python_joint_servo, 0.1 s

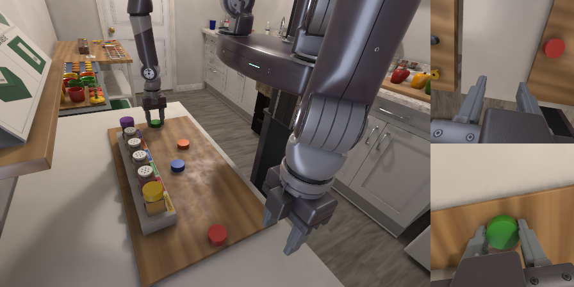R joints 21 61 36 89 2 -6 66, 343 -300 29, 0 -1 -100, -100 0 0, 46. L joints 42 36 34 104 -2 6 -40, 299 400 163, 0 0 -100, 0 -100 0, 47. Torso joints 878. Base. Camera 525 525 495, -43 -71 -57, -88 47 7
right.servo_j([0.375, 1.059, 0.629, 1.546, 0.041, -0.097, 1.158])
right.gripper.move(0.046)
left.servo_j([0.725, 0.624, 0.590, 1.822, -0.031, 0.102, -0.695])
left.gripper.move(0.047)
torso.move(0.878)
base.move(0.000, 0.000, 0.000)

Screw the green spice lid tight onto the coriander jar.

right.servo_j([0.376, 1.058, 0.628, 1.547, 0.050, -0.096, 1.149])
right.gripper.move(0.040)
